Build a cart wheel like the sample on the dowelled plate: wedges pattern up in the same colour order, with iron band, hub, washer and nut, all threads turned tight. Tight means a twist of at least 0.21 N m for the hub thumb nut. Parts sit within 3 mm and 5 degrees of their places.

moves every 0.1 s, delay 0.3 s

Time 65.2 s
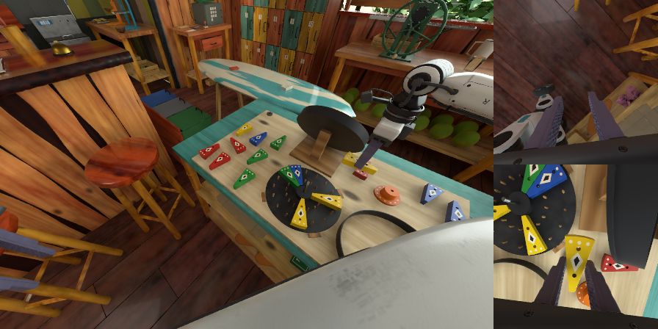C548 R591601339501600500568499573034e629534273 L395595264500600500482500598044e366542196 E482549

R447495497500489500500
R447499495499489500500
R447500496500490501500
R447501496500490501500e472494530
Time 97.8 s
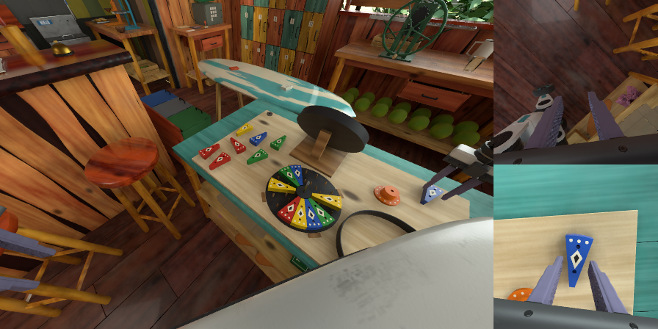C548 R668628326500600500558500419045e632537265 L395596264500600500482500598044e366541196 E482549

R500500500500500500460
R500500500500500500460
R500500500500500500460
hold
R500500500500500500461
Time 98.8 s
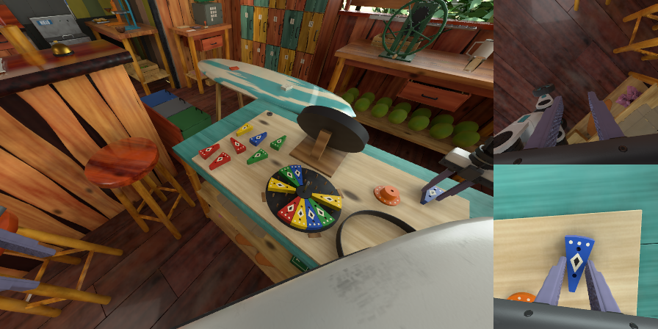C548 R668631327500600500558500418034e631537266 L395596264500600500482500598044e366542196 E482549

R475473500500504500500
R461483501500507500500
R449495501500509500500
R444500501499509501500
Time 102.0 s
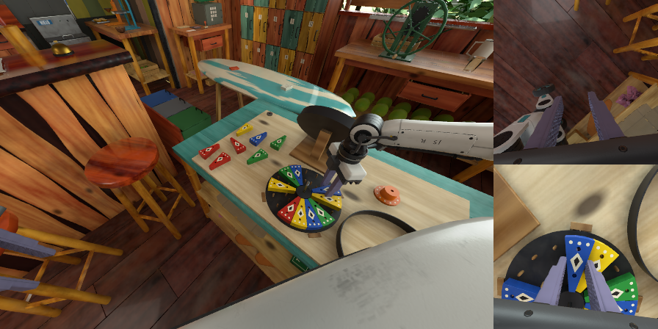C548 R571628329500600500505500400033e624536282 L395596264500600500482500598044e366541196 E482549

R498473497
R493462491
R488456485
R485454481
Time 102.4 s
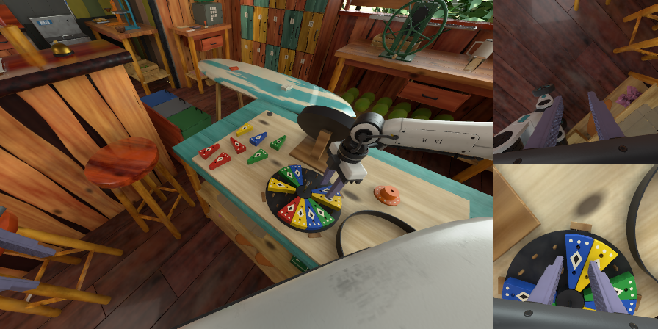C548 R571625329500600500505500400044e625536281 L395596264500600500482500598044e366541196 E482549

R484456479
R486465482
R490476487
R494488493
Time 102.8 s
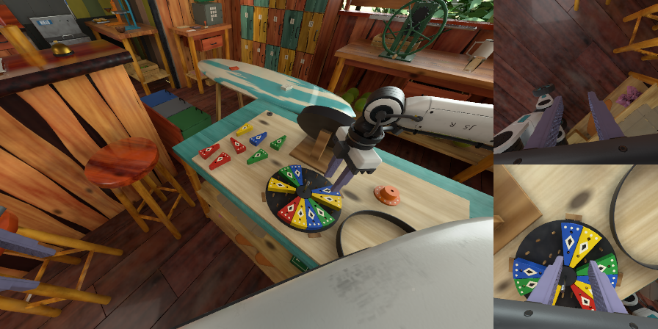C548 R566607323500600500505500400044e626534278 L395596264500600500482500598044e366541196 E482549

hold
hold
hold
hold
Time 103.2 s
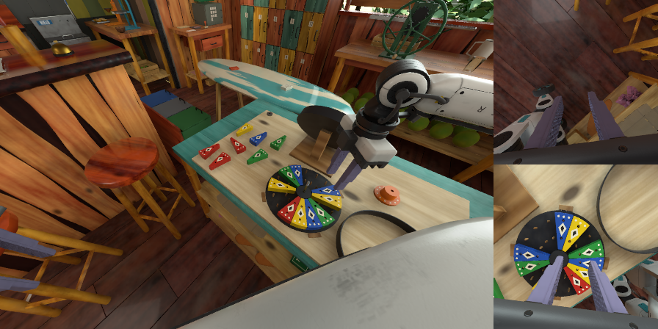C548 R562595318500600500505500400044e626533279 L395596264500600500482500598044e366541196 E482549

hold
hold
R500501500
hold
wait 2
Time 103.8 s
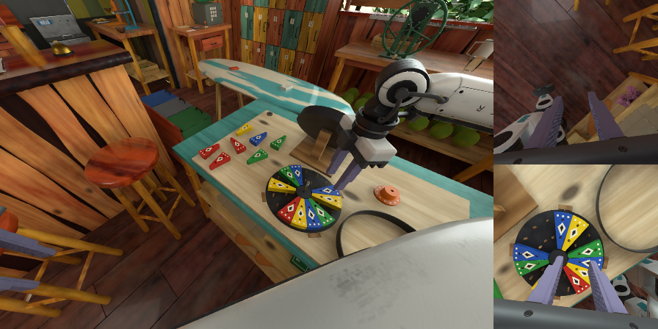C548 R562596318500600500505500400044e626533279 L395596264500600500482500598044e366541196 E482549

B500500504
B500500514
B500500528
R499499500 B500500542
L499500499 B500500554
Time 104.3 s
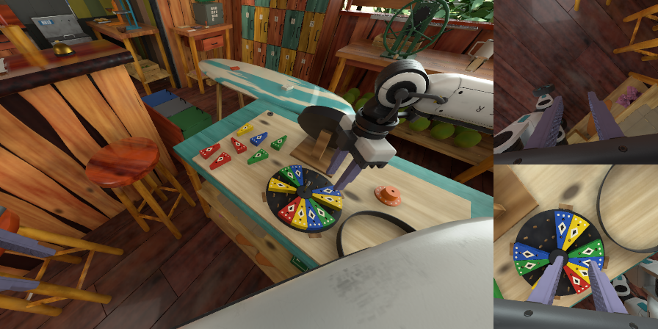C548 R561596318500600500505500400044e626533278 L395596264500600500482500598044e366541196 E482549

R499500501 B500500563
L500500499 B500500569
B500500572
B500500571
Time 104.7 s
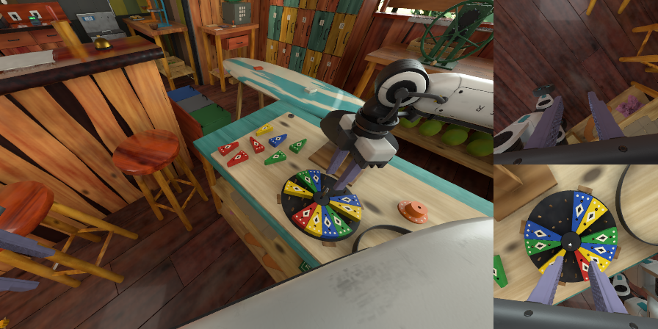C548 R561596318500600500505500400044e627533276 L395596263500600500481500598044e366541199 E482549

B500500567
B500500560
B500500551
B500500538
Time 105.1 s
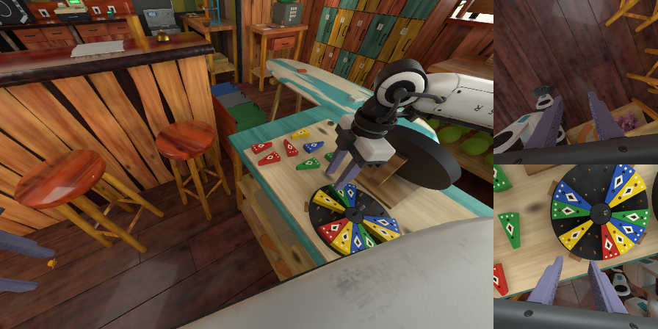C548 R561596318500600500505500400044e627533276 L395596263501600500482500598044e366541199 E482549

B500500524
L500500501 B501500510
R501500499 L501500501 B508500501
B520500498
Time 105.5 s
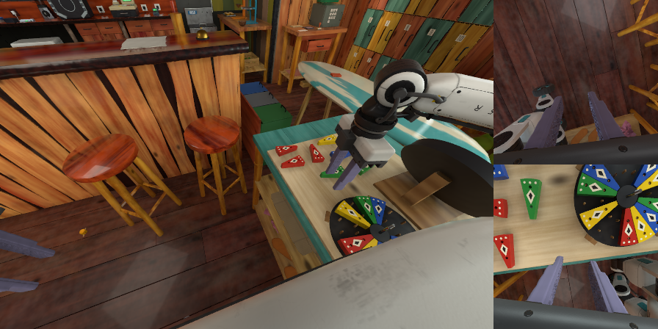C548 R561596318500600500505500400044e626533279 L395596263501600500482500598044e366541196 E482549

B534500499
B547500500
L499501502 B555500500
B559500500
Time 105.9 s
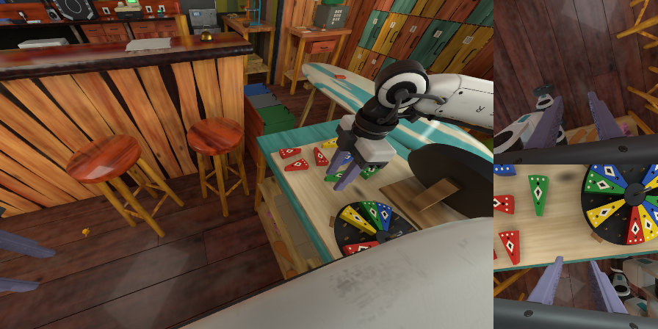C548 R561596318500600500505500400044e626533278 L395595264500600500481500598044e366541194 E482549

B558500500
B554500499
B546500499
B535500500
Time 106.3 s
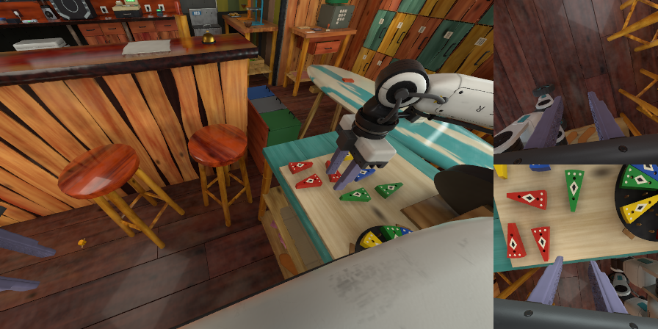C548 R561596317500600500505500400044e627533276 L395596264500600500482500598044e367541193 E482549

B522500500
hold
B500500497
B498500492
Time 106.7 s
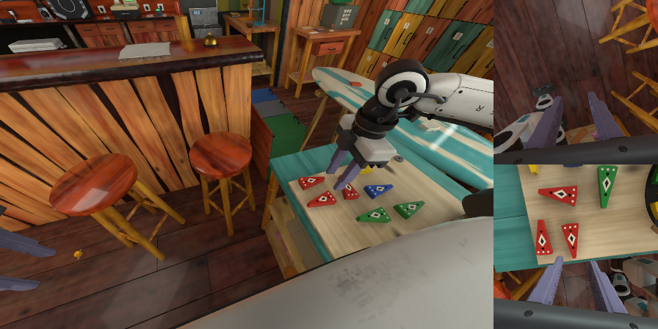C549 R561596317500600499505499400044e626533277 L395596264501600499482501598044e367541194 E482549

B499500485
B500500479
R501500500 B501500474
B501500469
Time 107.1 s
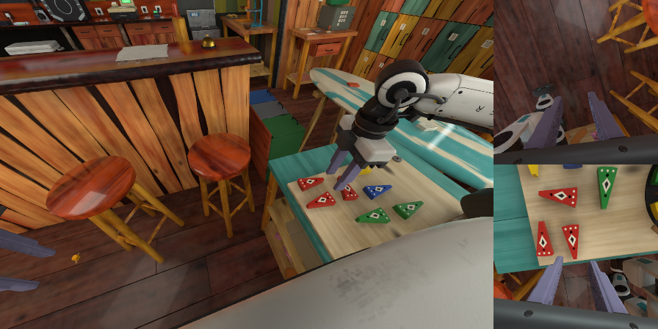C548 R561596318500600500505500400044e625533280 L395596264500600500482500598044e366542195 E482549

L500500501 B501500464
B500500458
B500500453
B500500449
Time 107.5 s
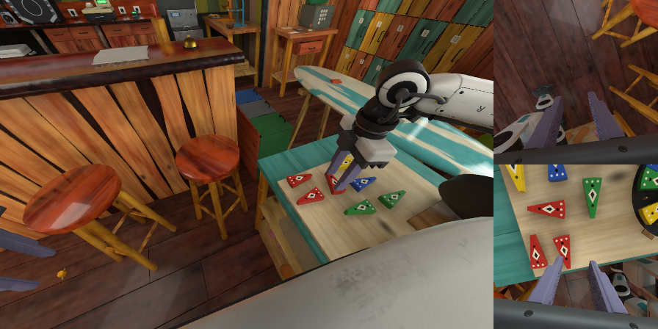C548 R562596317500600500505500400044e625533281 L395596264500600500482500598044e366541194 E482549

B500500445
B500500440
R501500500 L501500500 B500500436
B500500432
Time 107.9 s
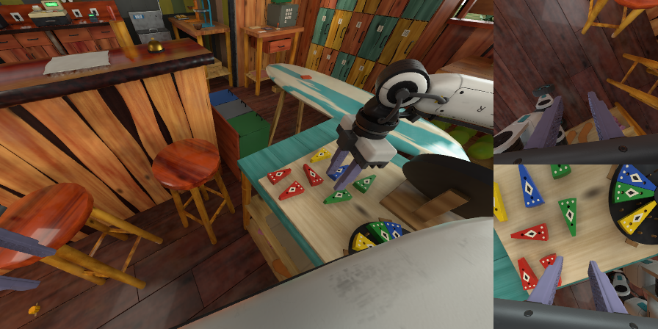C548 R562596317500600500505500400044e625533282 L395596264500600500482500598044e366542193 E482549

B500500429
B500500426
R500500499 B500500423
L500500501 B500500421
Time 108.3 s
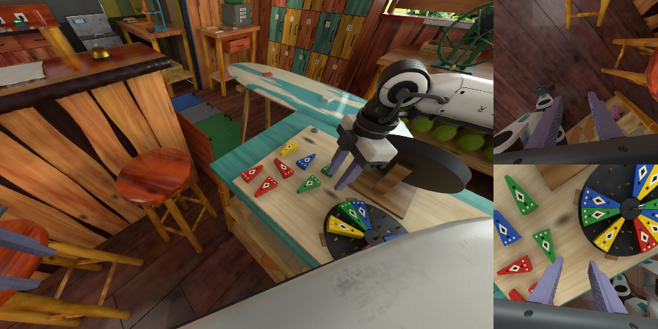C548 R562596317500600500505500400044e624533282 L395596264500600500482500598044e366542192 E482549

R500500500500501500500 B500500419
B500500418
B500500417
B500500416
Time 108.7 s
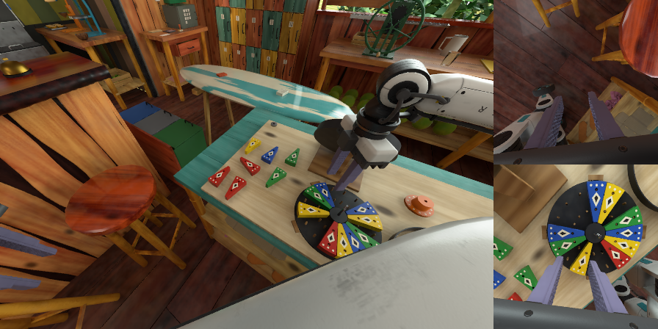C548 R562596317500600500504500400044e624533282 L395596264501600500482500598044e366542192 E482549

B500500415
B500500415
B500500416
B500500417
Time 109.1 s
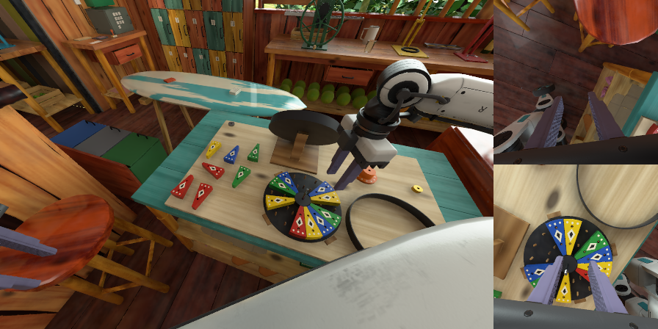C548 R562596317500600500504500400044e624533283 L395596264501600500482501598044e367542192 E482549

B500500418
B500500419
B500500421
B500500423
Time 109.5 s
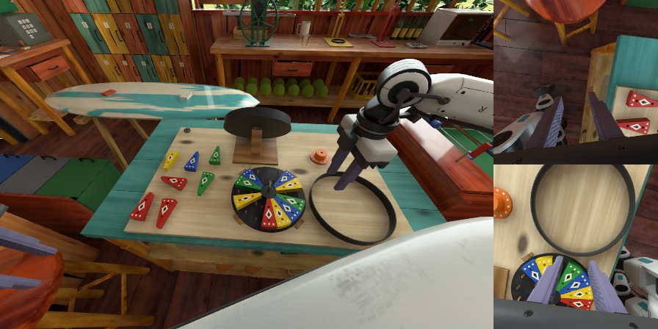C548 R562596317500600500504500400044e624533282 L395596264501600500482501598044e366542192 E482549

B500500426
B500500429
B500500433
B500500436
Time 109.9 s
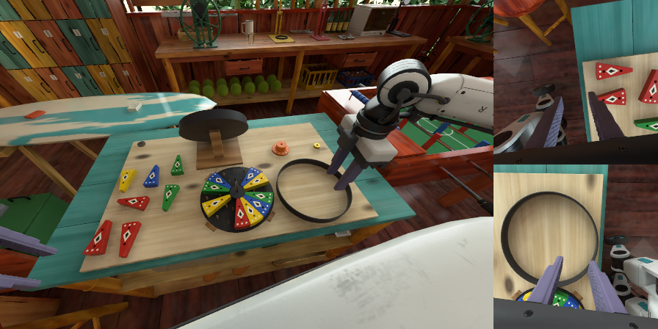C548 R562596317500600500504500400044e624533282 L395596264500600500482501598044e366542193 E482549

B500500440
L500500499 B500500444
B500500449
B500500454
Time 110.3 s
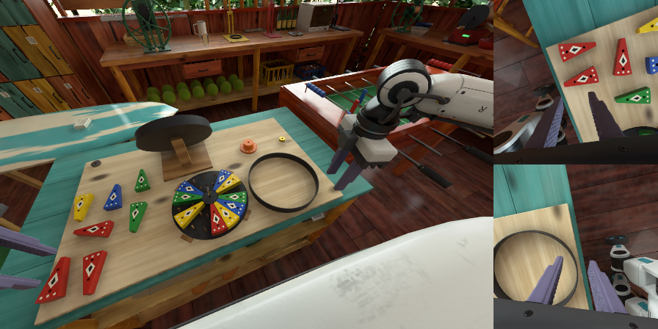C548 R562596317500600500504500400044e625533281 L395596264500600500482500598044e366542193 E482549

B500500459
B500500464
R499500500 B500500469
B500500474
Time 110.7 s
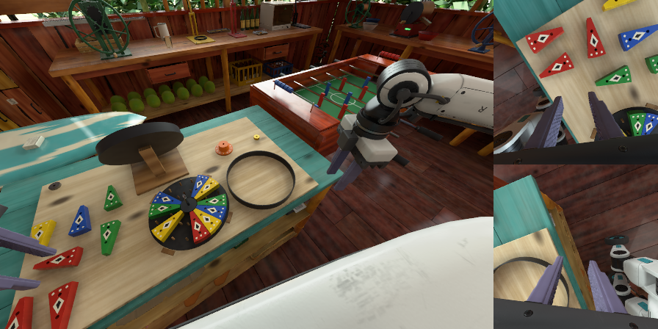C548 R562596317500600500504500400044e625533280 L395596264500600500482500598044e366542194 E482549

B500500480
B500500486
R500500501500499500500 L499500499 B500500492
hold
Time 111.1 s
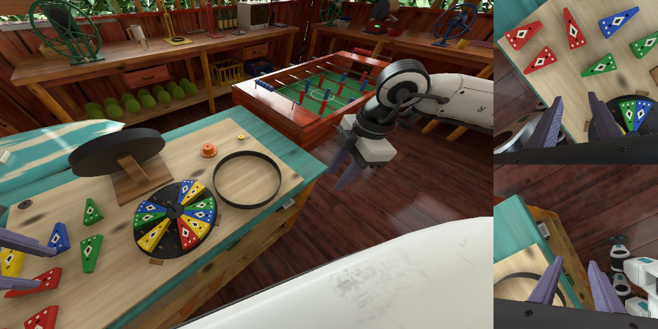C548 R562596317500600500504500400044e626533280 L395596264500600500482500598044e366542195 E482549

R499500500
hold
hold
hold
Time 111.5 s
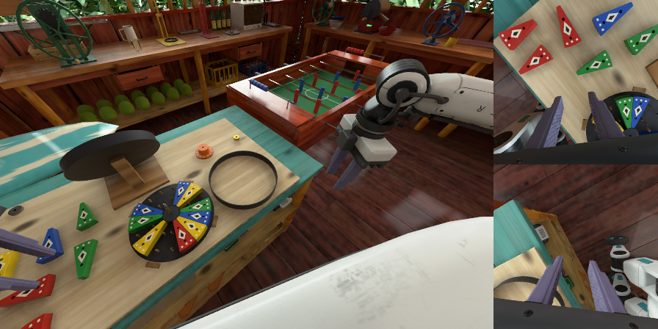C548 R562596318500600500505500400044e626533279 L395596264500600500482500598044e366542196 E482549

E510500
E535500
E566500
E586500
E585500
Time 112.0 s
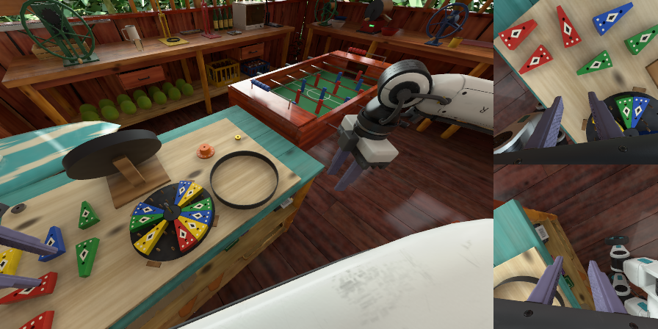C548 R563596316500600500502500400044e627533276 L396596266500600500484500599044e365541199 E483549

E562500
hold
hold
hold
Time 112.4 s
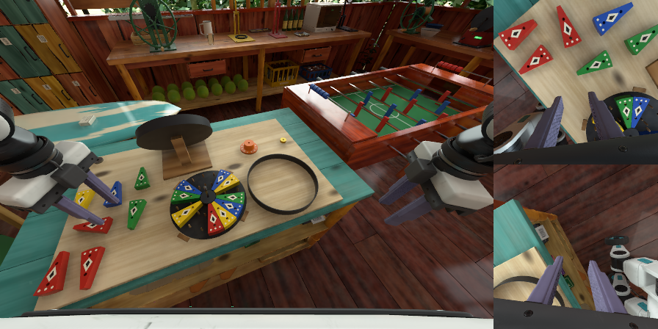C548 R589596290500600500469500405044e636533231 L414596298500600500517500598044e363541245 E502549

hold
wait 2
L490506502500498500500
L479514505500496500500
L468521508500494500500
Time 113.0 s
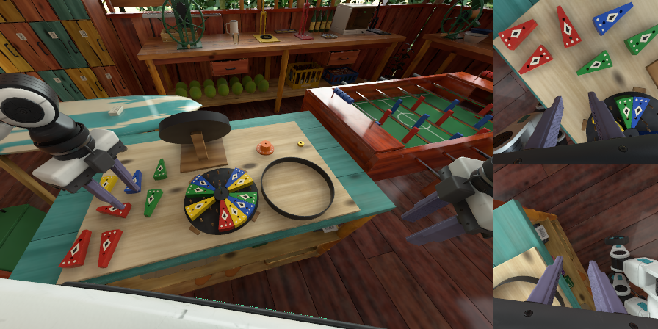C548 R593596282500600500462500408044e635533220 L420596304500600500525500597044e364541255 E507549

L461525509500493500500
L458526510500492500500
L457526510501492500500
L457527510501492501500
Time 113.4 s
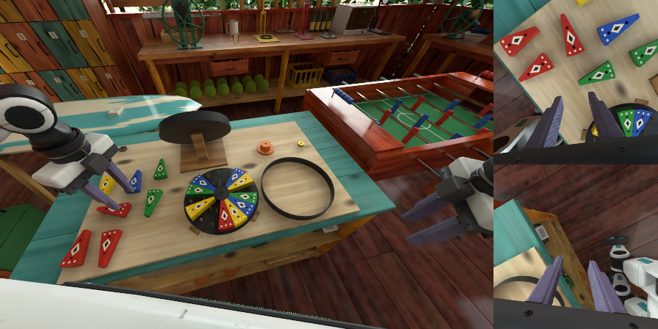C548 R593596282500600500462500408044e635533220 L412601306500600499520501598044e363538250 E507549

L460527509501492501500
L470525507501494500500
L481522505500496501500
L491513502500498501500
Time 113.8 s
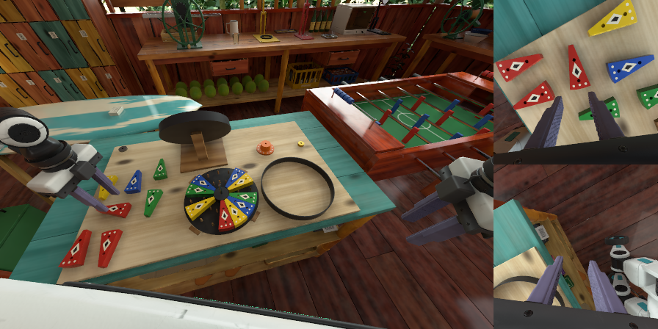C548 R593596282500600500462500408044e635533220 L393613311500600499508501600044e361533244 E507549

L498504501
hold
hold
hold
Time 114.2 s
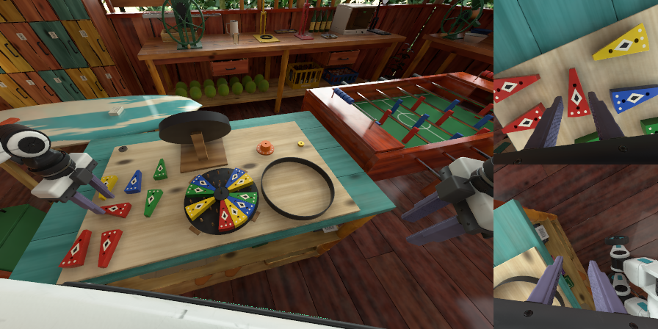C548 R593596282500600500462500408044e635533220 L384622313500600499501501600044e362534244 E507549

hold
L500509500
L499517500
L499520500
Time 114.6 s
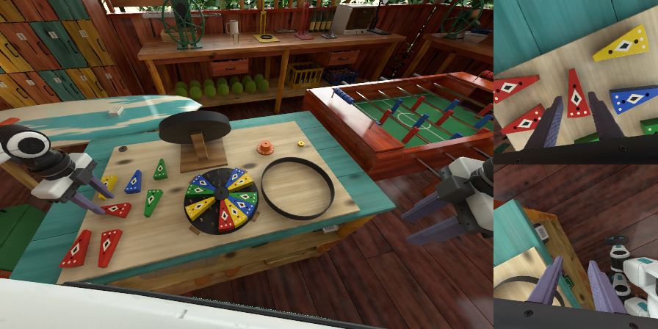C548 R593596282500600500462500408044e635533220 L383622313500600500501500600044e361534244 E507549

L499517499
L500510500
hold
hold
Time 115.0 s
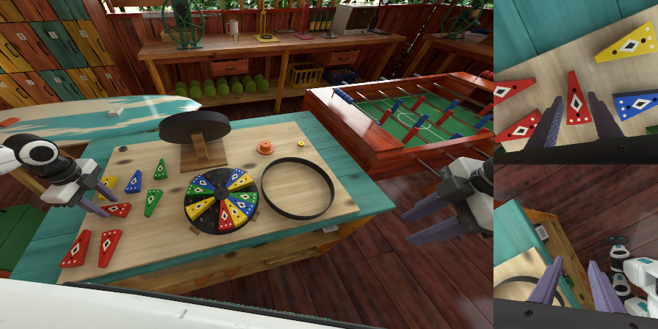C548 R593596282500600500462500408044e635533220 L383629313500600500501500600044e362536245 E507549

L500500500500501500460
L500500500500501500460
L500500500500500500460
L500500500500500500466
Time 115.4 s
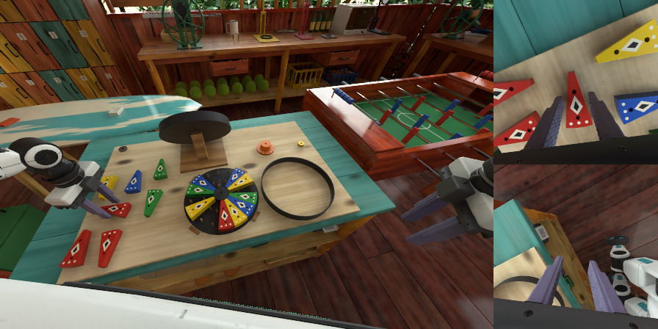C548 R593596282500600500462500408044e635533220 L383630313500600500501500600044e362537246 E507549

L500498500
L500488500
L502477500
L508469501500499500500
L517468503
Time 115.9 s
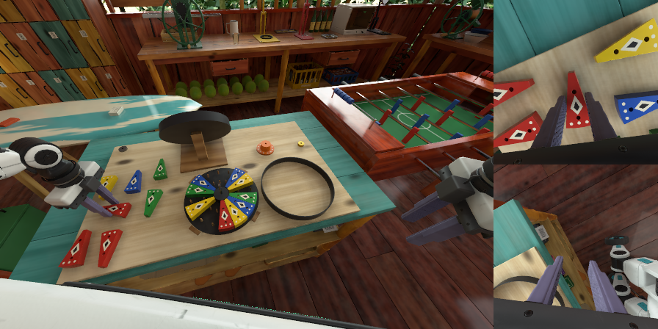C548 R593596282500600500462500408044e635533220 L383630313500600500502500600034e362537246 E507549

L531473505500498500500
L544480508500497500500
L550483509500497500500
L550484509499497499500
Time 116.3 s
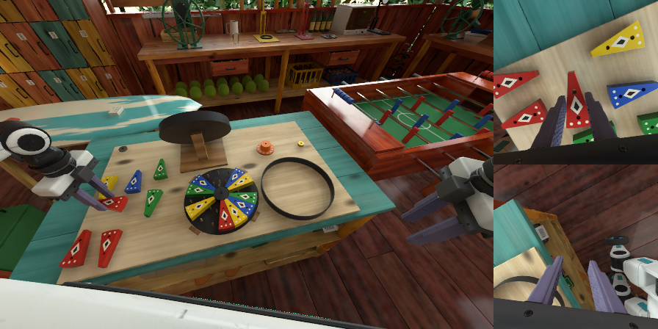C548 R593596282500600500462500408044e635533220 L387618314500600500501500600034e362534245 E507549

L550484509499497499500e515524535
L551484509500497500500
L550484509500497500500
L550485508500497500500
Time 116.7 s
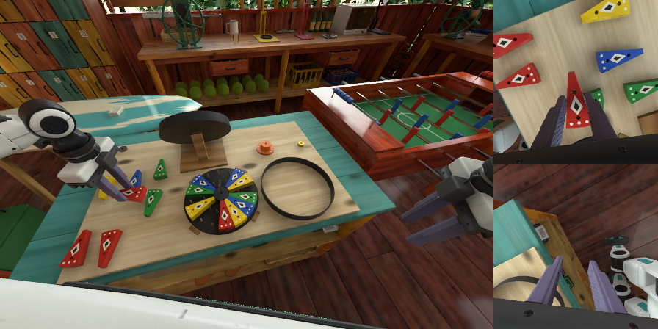C548 R593596282500600500462500408044e635533220 L407610317500600500496500600034e365545255 E507549

L551486508500497500500e528507540
L551487509500497499500e527491539
L551489509500496499500e528484537
L552491509500496499500e531483535
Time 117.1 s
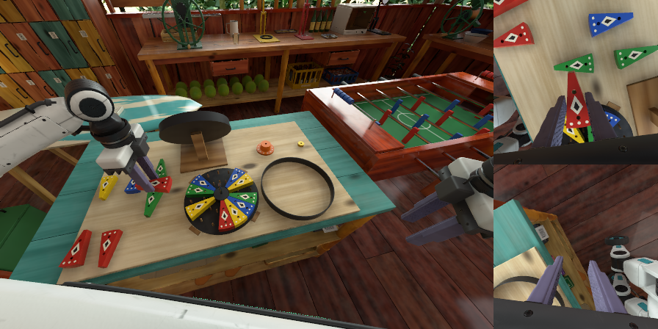C548 R593596282500600500462500408044e635533220 L430603321500600500492500600034e375554273 E507549

L552494509500497499500e535484533
L553496509500497499500e538487530
L552498509501497500500e541492527
L552499509501497500500
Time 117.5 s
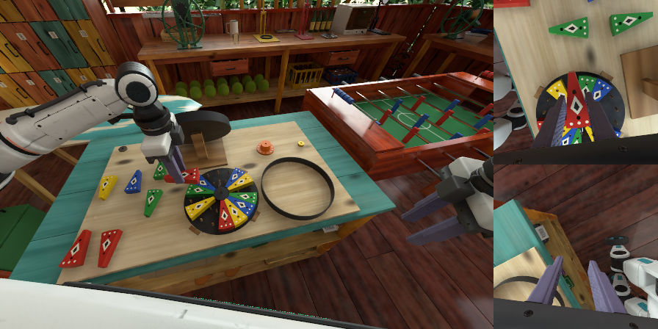C548 R593596282500600500462500408044e635533220 L452598325500600500486500599034e389548290 E507549

L553501509501497499500
L551504509500497499500
L542517507500497499500
L532532505501498499500
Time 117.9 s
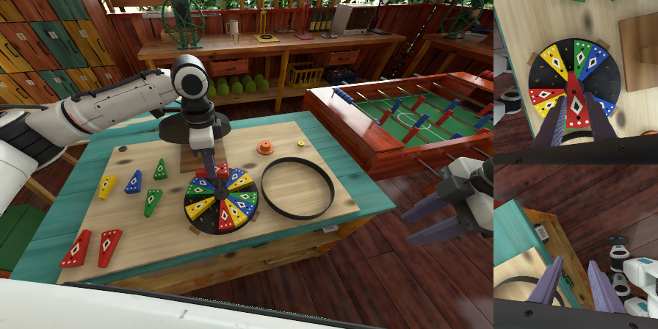C548 R593596282500600500462500408044e635533220 L475597328499600500482500598034e407544302 E507549

L517544503
L505547501
L499540500
L498528500
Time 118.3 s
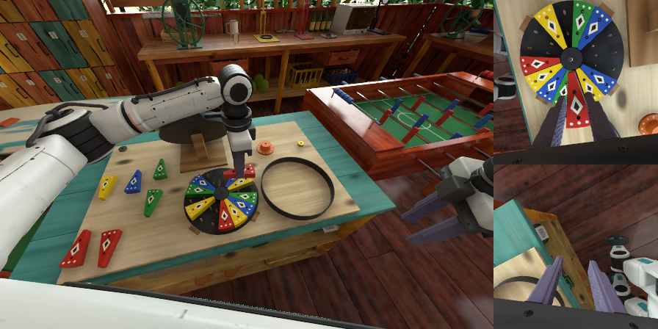C548 R593596282500600500462500408044e635533220 L494604331500600500477500597034e424548307 E507549

L499514500
L500504500
hold
hold
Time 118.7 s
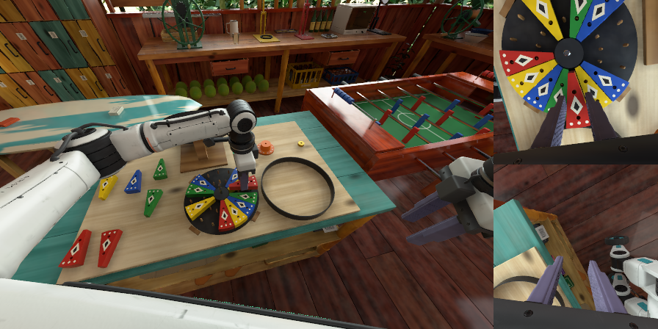C548 R593596282500600500462500408044e635533220 L495621332500600500478500597034e425556305 E507549

L500502500
L500504500
L500504500
L500503500
L499502500
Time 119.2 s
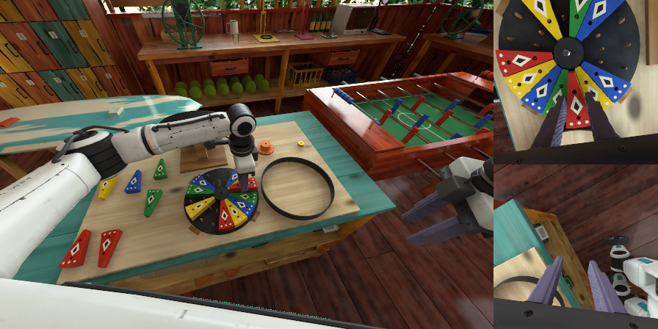C548 R593596282500600500462500408044e635533220 L495622332500600500478500597034e425557305 E507549

L499502499
L499503499
L500505500
L500508500
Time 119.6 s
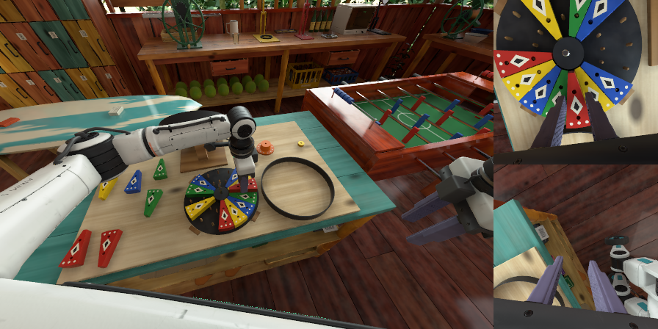C548 R593596282500600500462500408044e635533220 L495624332500600500478500597034e425558304 E507549

L500509500500500500511
hold
L500501500
hold
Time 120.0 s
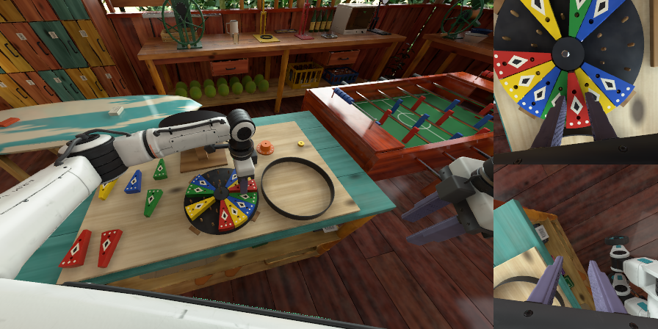C548 R593596282500600500462500408044e635533220 L495626332500600500478500597034e425559304 E507549

L500498500
L500488500e500491503
L499475500
L496462500500499500500
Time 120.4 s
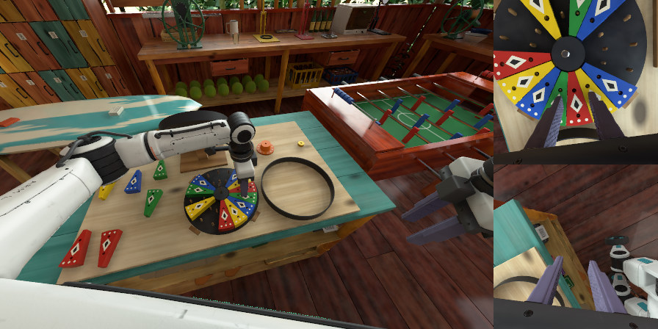C548 R593596282500600500462500408044e635533220 L495628332500600500478500597045e425559304 E507549

L491456501500497500500
L476465501499492500500
L460480501499486500500
L450492501499483500500
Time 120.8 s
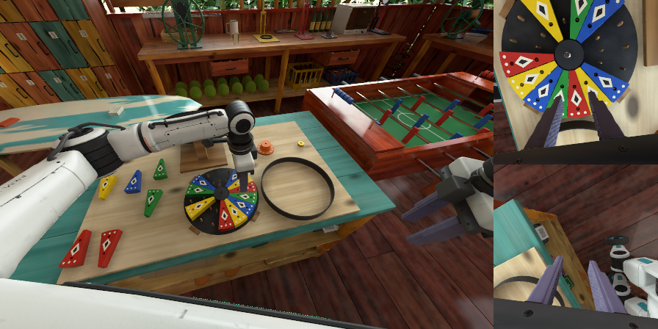C548 R593596282500600500462500408044e635533220 L494618332500600500477500597045e424554305 E507549

L448498501500482501500
L449501502500482501500e460495482
L449501502499482500500
L448501501499482500500
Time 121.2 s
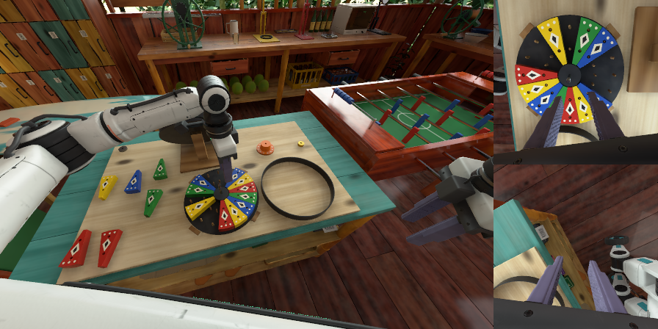C548 R593596282500600500462500408044e635533220 L479607332501600500460500591045e411550302 E507549

L448503501500482501500
L449504502500482501500
L449504502500483500500
L448505501500483500500
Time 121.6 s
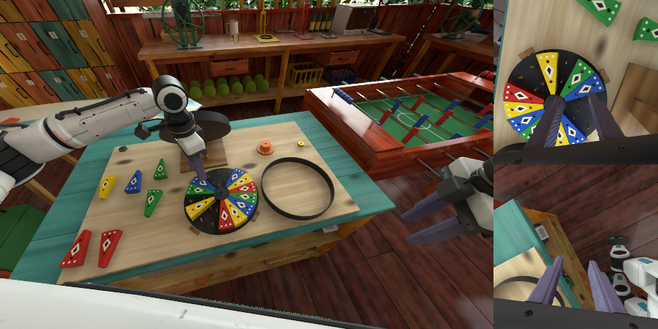C548 R593596282500600500462500408044e635533220 L456607333501600500436500577045e393549293 E507549

L448506501500482500500
L449508501499482501500
L449507502500482501500
L449507502500482500500
